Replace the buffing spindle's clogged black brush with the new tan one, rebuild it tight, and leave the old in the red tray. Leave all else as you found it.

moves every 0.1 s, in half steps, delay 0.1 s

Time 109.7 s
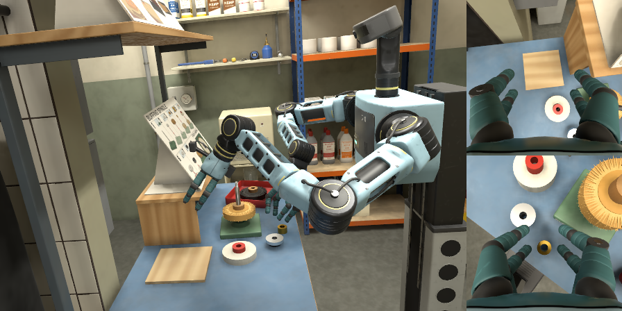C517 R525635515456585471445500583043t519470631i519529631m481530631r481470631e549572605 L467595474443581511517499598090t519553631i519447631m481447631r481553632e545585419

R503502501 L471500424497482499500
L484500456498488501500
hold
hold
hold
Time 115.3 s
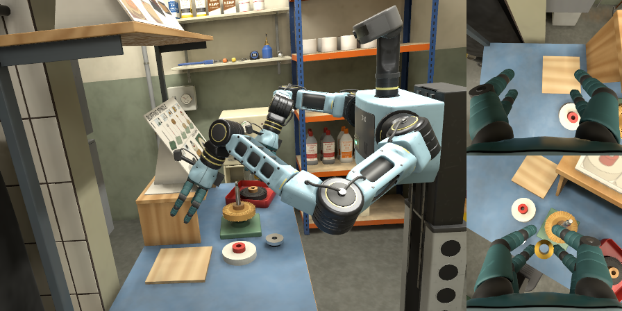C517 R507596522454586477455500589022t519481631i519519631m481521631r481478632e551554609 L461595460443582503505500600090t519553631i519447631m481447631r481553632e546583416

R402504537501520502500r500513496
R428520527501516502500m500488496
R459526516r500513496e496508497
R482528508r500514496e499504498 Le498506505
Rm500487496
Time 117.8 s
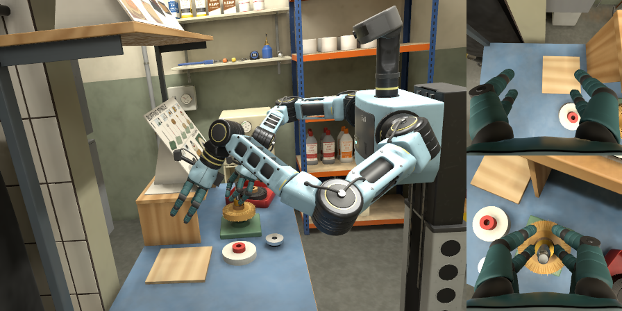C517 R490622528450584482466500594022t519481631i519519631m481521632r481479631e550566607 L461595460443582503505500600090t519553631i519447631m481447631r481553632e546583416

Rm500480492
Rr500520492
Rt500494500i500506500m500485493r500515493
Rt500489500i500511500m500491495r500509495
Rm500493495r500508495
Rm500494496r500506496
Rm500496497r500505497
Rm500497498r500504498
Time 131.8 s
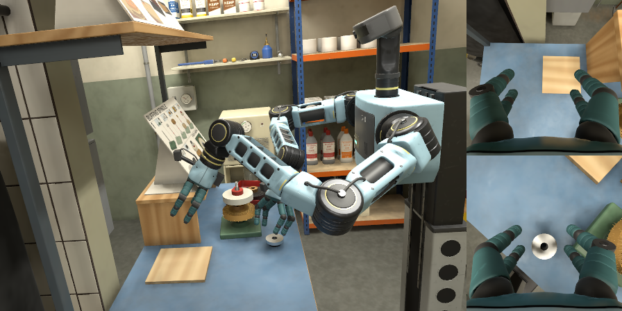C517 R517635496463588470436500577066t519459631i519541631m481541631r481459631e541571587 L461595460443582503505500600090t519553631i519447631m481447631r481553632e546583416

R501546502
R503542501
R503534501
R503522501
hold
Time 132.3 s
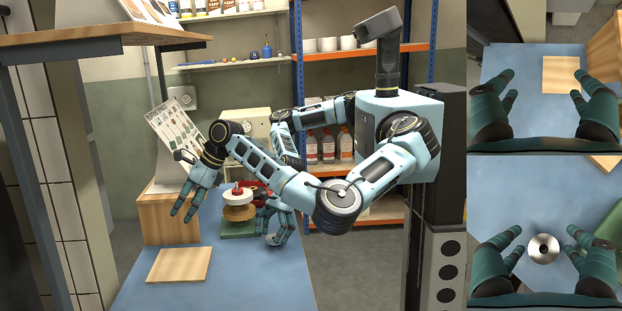C517 R517643496463588470436500577066t519459631i519541631m481541631r481459631e542576586 L461595460443582503505500600090t519553631i519447631m481447631r481553632e546583416

hold
Rt500505500i500494500m500495500r500505500
Ri500490500
Rt500505500i500495500m500495500r500505500
Rt500505500i500495500m500495500r500505500
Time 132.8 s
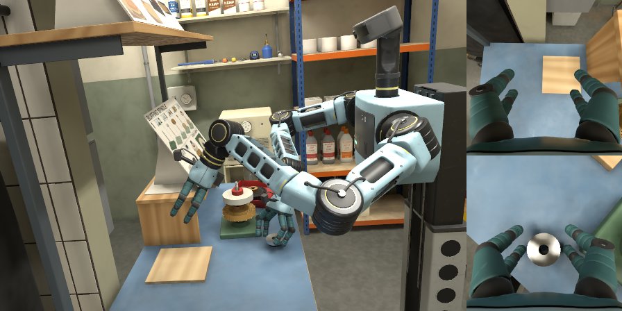C517 R517644496463588470436500577059t519462631i519537631m481539631r481462631e542576586 L461595460443582503505500600090t519553631i519447631m481447631r481553632e546583416

Rt500505500i500496500m500495500r500505500
Rt500504500m500495500r500505500
Ri500495500m500496500r500505500
Rt500507499i500489498m500488498r500512498
Rt500511498i500482495m500480496r500520496
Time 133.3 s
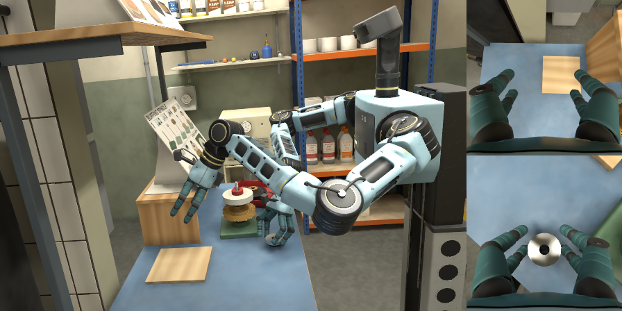C517 R517644496463588470436500577046t519468631i519530631m481534631r481466631e542576586 L461595460443582503505500600090t519553631i519447631m481447631r481553632e546583416

Rt500499500i500503500m500497500r500502500
Rr500502500
Rt500494501m500497500
Rm500496500r500504500
Rm500495500
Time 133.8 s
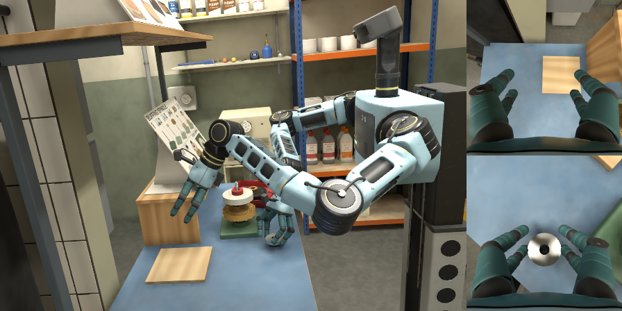C517 R517644496463588470436500577045t519469631i519530631m481534631r481466631e542576586 L461595460443582503505500600090t519553631i519447631m481447631r481553632e546583416

Rr500505500
R503498501m500494499
R503482501r500506499
R501456502m500493499e497472506
R499422503r500507499e495452507
R499396503
R495376507500502500500m500492499r500507499
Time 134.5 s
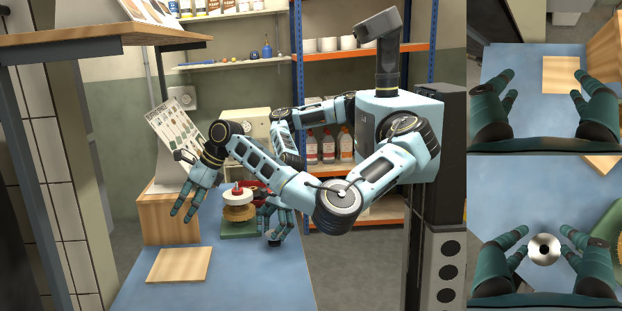C517 R517638496463588470436500577046t519469631i519531631m481533631r481467631e542573587 L461595460443582503505500600090t519553631i519447631m481447631r481553632e546583416

R491366512500504500500r500508499
R481364524500508500500
R470368537500510500500m500491499r500509499
R457380554500516500500
R443396571500522500500
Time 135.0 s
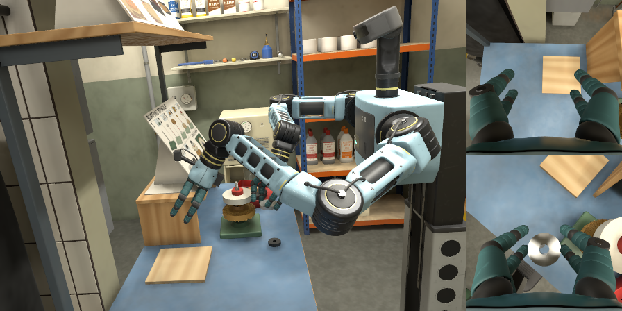C517 R514612499461587471439500579046t519469631i519531631m481533631r481467631e542560592 L461595460443582503505500600090t519553631i519447631m481447631r481553632e546584416

R431420585500526500500m500490499r500510498
R421444597500530500500
R415470603502532499500r500511498
R419490601502532499500m500489498
R432508584500526500500r500511498
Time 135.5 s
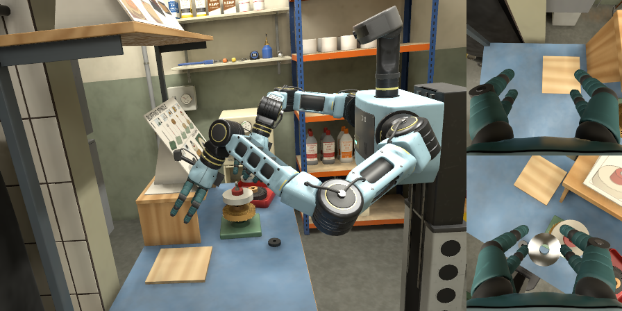C517 R499597516457588478454500589046t519469631i519531631m481533632r481467631e547554601 L461595460443582503505500600090t519553631i519447631m481447631r481553632e546584416

R452520561501520502500m500488498
R472526536
R489526518m500488498r500512498
R497518506m500487498
R501510502
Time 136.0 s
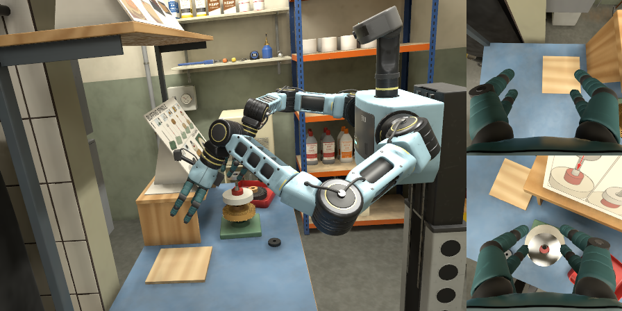C517 R489600528455588484466500594046t519469631i519531631m481533631r481467631e549556605 L461595460443582503505500600090t519553631i519447631m481447631r481553632e546584416

Rr500513498
Rm500486497
hold
Rr500514498
R504504500m500486497
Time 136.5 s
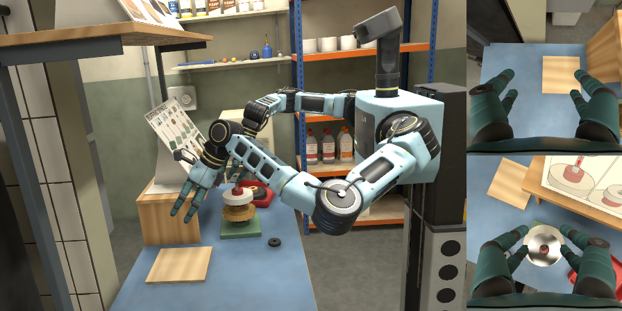C517 R489601528454588484466500594046t519469631i519531631m481533631r481467631e549557605 L461595460443582503505500600090t519553631i519447631m481447631r481553632e546584416

R504514500
R506528499m500485497r500515497
R506540499
R504546500r500516497e500510500
R504544500e499510498
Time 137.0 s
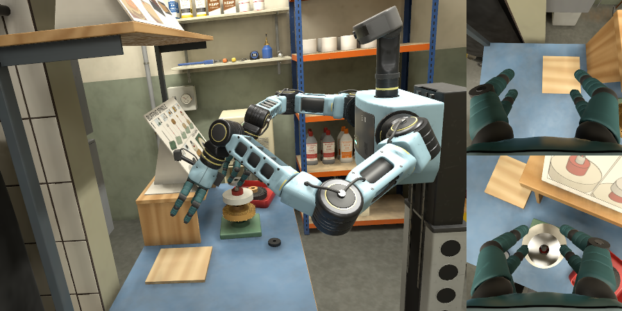C517 R490605528454588484466500594046t519469631i519531631m481532631r481467631e549558605 L461595460443582503505500600090t519553631i519447631m481447631r481553632e546584416

R503538501
Rm500484496r500517496
R503514501
hold
Rr500517496
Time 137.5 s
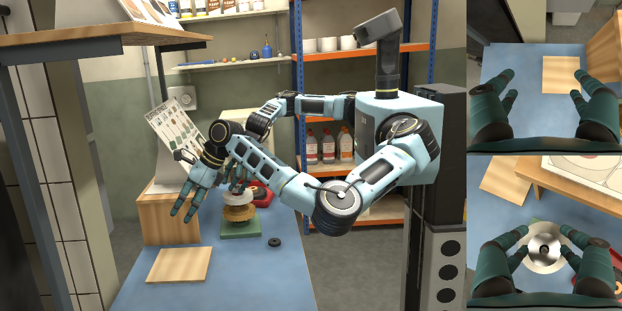C517 R490611528454587484466500594046t519469631i519531631m481533631r481468631e549560605 L461595460443582503505500600090t519553631i519447631m481447631r481553632e546584416

Rr500518496
Rm500483496
Rt500493500i500507500m500489498r500511498
Rt500489500i500510500m500495499r500506499
Rm500496499r500504499
Ri500506500m500498500r500503500
Rm500499500r500502500
Rm500501500r500501500
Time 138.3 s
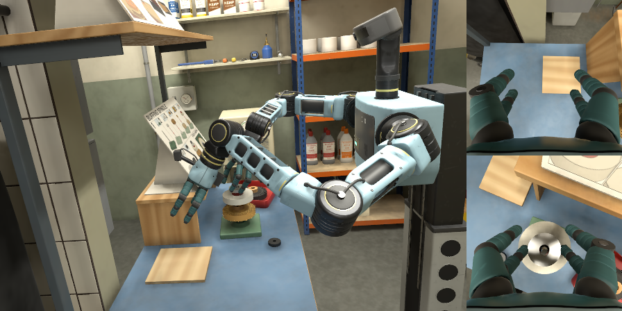C517 R490611528454588484466500594066t519459631i519541631m481534631r481466631e549560605 L461595460443582503505500600090t519553631i519447631m481447631r481553632e546584416

Rm500501500r500499500
Rm500503500r500497500
Rm500504500r500496500
Rm500505500r500495500
Rm500505500r500495500
Rr500496500
Rr500497500
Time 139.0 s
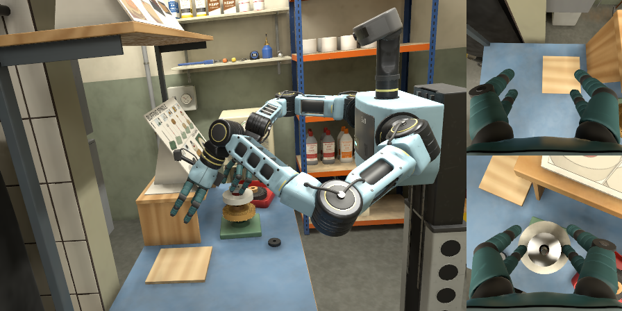C517 R490611528454588484466500594067t519458631i519541631m481539631r481461631e549560605 L461595460443582503505500600090t519553631i519447631m481447631r481553632e546584416

R502500499
R502496499
R502478499
R503456501
R505440497502498499500
R511432491503494496500t500507500i500494500m500494500r500506500
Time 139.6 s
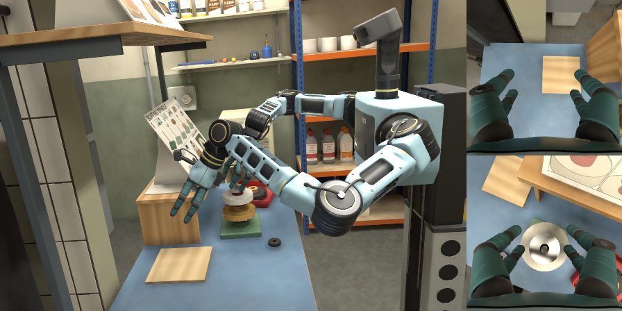C517 R490607528454588484466499594067t519458631i519541631m481541631r481459631e549559605 L461595460443582503505500600090t519553631i519447631m481447631r481553632e546584416

R522440478507484492500t500513500i500488500m500488500r500512500
R532456468511474487500i500488500m500488500r500512500
R541472459514466485500t500502500i500497500m500497500r500503500
R549486452516460484500t500507499i500489498m500489498r500511498
R551494448518458483500t500502500i500496500m500496500r500504500
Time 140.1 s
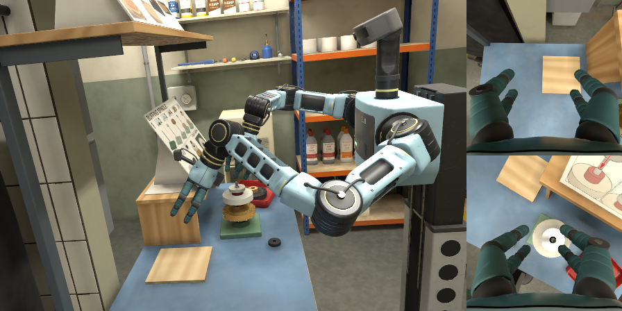C517 R495597523463591484452497588046t519469631i519531631m481531631r481469631e547554602 L461595460443582503505500600090t519553631i519447631m481447631r481553632e546584416

R553500447517456481500t500509499i500487498m500487498r500513498
R552508446519456480500t500502500i500497500m500497500r500503500
R552516446519456480500t500499501i500502501m500503501r500498501
R552526446517458481500i500505501
R553536447517458481500
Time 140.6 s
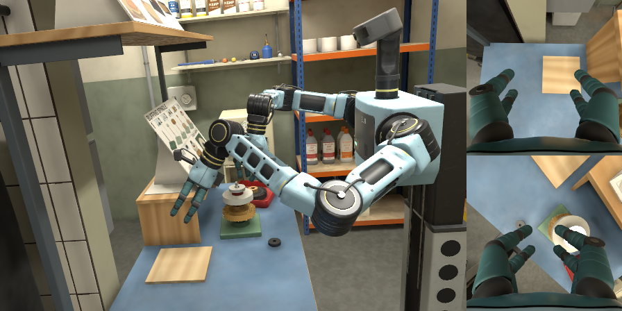C517 R506598512480597487428494569034t519474631i519524631m481524631r481476631e543552592 L461595460443582503505500600090t519553631i519447631m481447631r481553632e546584416

R553552447517458481500t500499500r500498500
R551570448517458481500
R549594452515460482500
R543614458514464485500
R534630467510474490500
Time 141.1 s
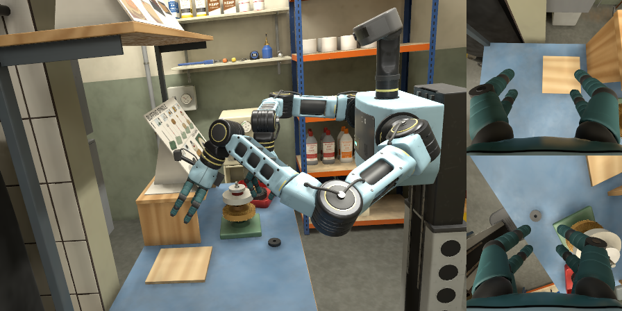C517 R516611502495600496411498545038t519473631i519527631m481528631r481473631e540556579 L461595460443582503505500600090t519553631i519447631m481447631r481553632e546584416

R526632476508482493500
R515616487
R510592494502494499500
R504564500
R503544501
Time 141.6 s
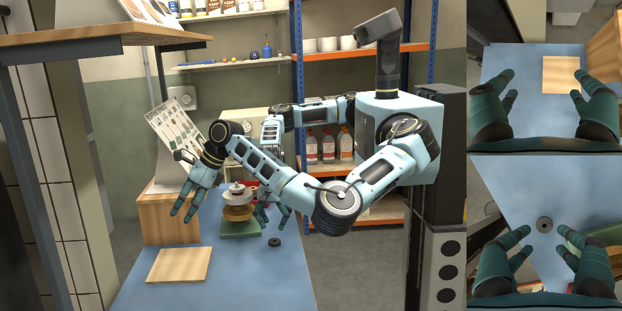C517 R519634498500600501406500535038t519472631i519527631m481528631r481473631e539567571 L461595460443582503505500600090t519553631i519447631m481447631r481553632e546584416

R503526501
hold
hold
hold
hold
R501516502
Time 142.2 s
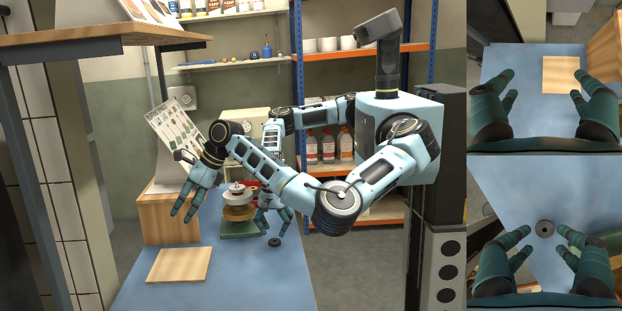C517 R519638498500600500406500535038t519472631i519527631m481528631r481473631e539570570 L461595460443582503505500600090t519553631i519447631m481447631r481553632e546584416

R499532503
R499544503
R501548502
R501544502
R503536501
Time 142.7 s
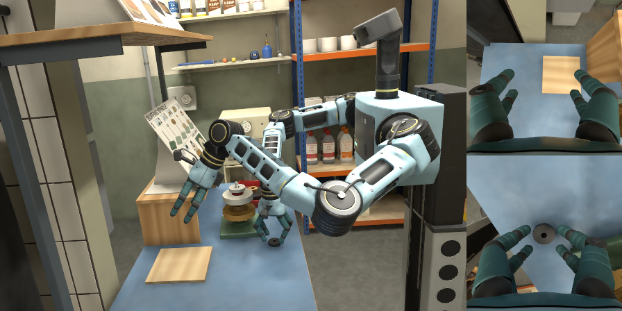C517 R519645498500600500406500535038t519472631i519527631m481528631r481473631e539572569 L461595460443582503505500600090t519553631i519447631m481447631r481553632e546584416

R503524501
hold
hold
Rt500506500i500494500m500494500r500506500
Rt500503499i500496499m500496499r500504499
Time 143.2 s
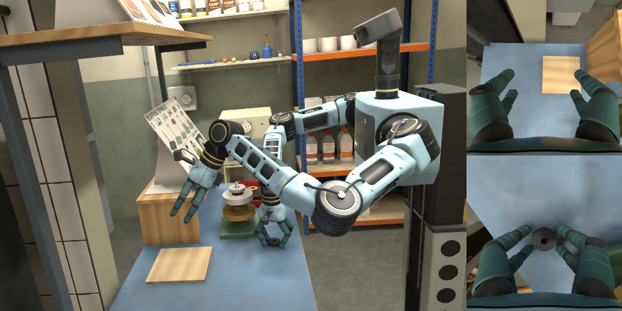C517 R519649498500600500406500535038t519473631i519527631m481528631r481473631e539575569 L461595460443582503505500600090t519553631i519447631m481447631r481553632e546584416

Rt500511497i500484495m500483495r500517495
Rt500505500i500495500m500495500r500505500
Rt500503501m500497501
Rt500501500i500497500m500497500r500504500
Rt500511495i500480492m500481492r500520492
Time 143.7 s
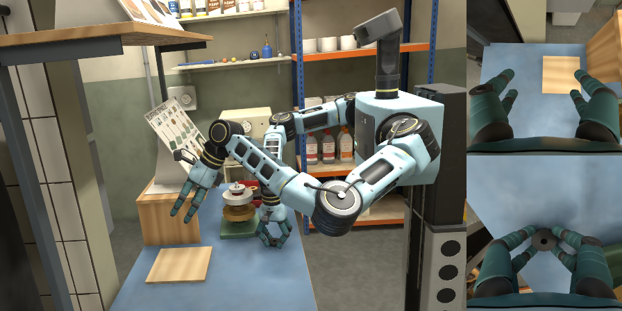C517 R519649498500600500406500535023t519480631i519519630m481519631r481481630e539575569 L461595460443582503505500600090t519553631i519447631m481447631r481553632e546584416

Rt500519491i500469484m500469484r500531484
Rr500529484
Ri500472484m500475486r500530483
Rt499512495i500472484m500480489r500531482
Rt499511495i500474485m500483490r500527485
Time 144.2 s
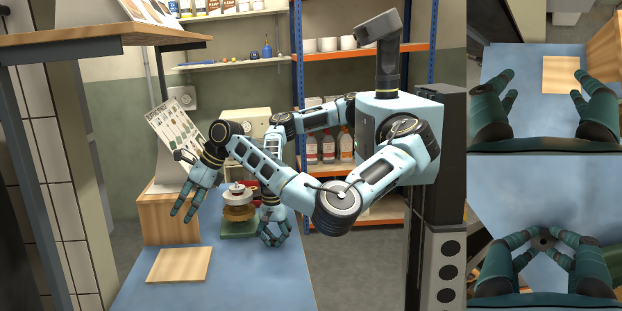C517 R519649498500600500406500535012t519487628i519515629m481508627r481485629e539575569 L461595460443582503505500600090t519553631i519447631m481447631r481553632e546584416

Ri500474486m500484491
hold
hold
R500478500i500473485r500528484
R500452500t499514494i500472484m500481490r500529483
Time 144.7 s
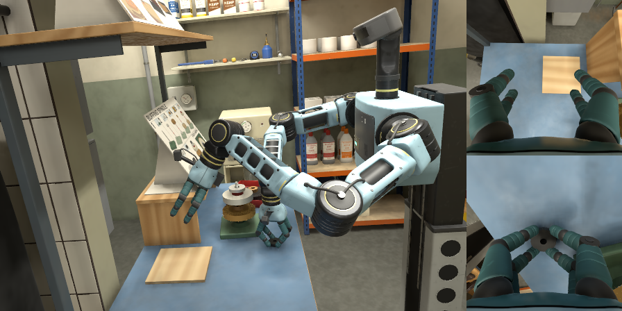C517 R519649498500600500406500535014t519485628i519515629m481510628r481485629e539575569 L461595460443582503505500600090t519553631i519447631m481447631r481553632e546584416

R501416502t499516493i500471483m500480488r500530482
R499390503500498500500i500470482m500479488r500531482
R498370505499496498500t499518492i500469481m500478487r500532481
R496360509499492498500r500531481
R490356515500486500500
